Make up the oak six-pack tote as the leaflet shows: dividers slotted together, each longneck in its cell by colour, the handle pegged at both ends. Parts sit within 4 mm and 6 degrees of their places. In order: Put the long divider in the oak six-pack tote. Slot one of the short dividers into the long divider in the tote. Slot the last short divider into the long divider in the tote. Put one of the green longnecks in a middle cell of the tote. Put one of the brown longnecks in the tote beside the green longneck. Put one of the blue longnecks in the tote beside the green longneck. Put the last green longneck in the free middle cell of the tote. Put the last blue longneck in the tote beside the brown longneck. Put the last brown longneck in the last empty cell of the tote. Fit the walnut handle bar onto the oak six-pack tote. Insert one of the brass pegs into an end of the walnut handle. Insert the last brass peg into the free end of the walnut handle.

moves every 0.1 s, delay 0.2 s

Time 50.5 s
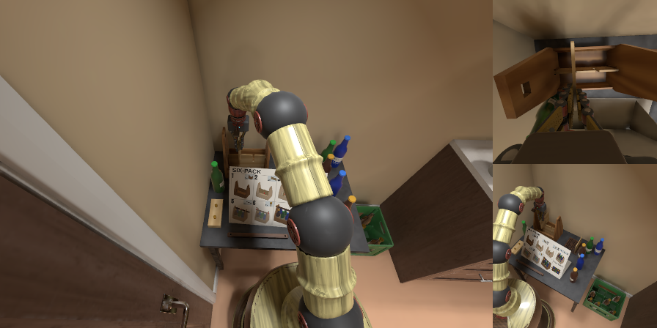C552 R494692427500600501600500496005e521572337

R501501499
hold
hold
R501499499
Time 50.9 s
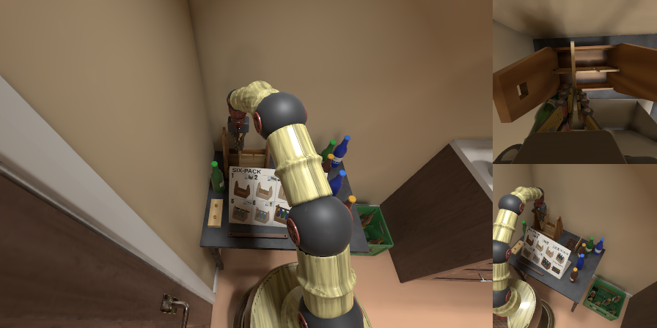C552 R494693427500600501600500496005e521573338

R501506499
R501513499
R501518499
R501518499
R501518499
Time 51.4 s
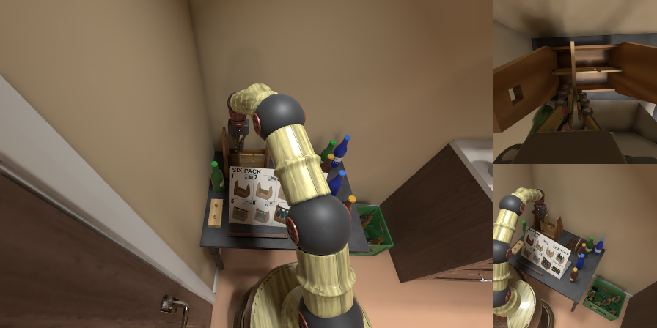C552 R494698427500600501600500496005e520575339

R501517499
R502518498
R502518498
R501518499
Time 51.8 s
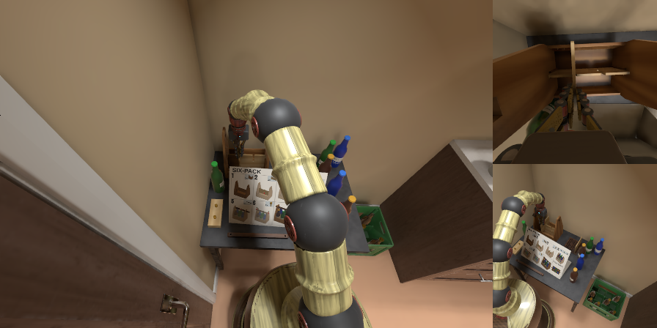C552 R494706427500600500600500496005e519579341

R501517500
R501517499
R501514499
R501507499
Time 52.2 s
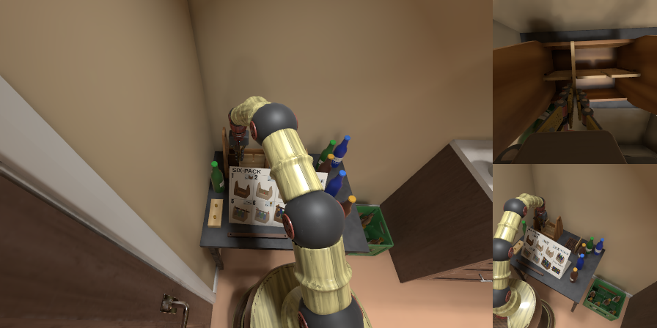C552 R494715427500600500600500496005e519584344

hold
hold
R501499498500500500518
hold
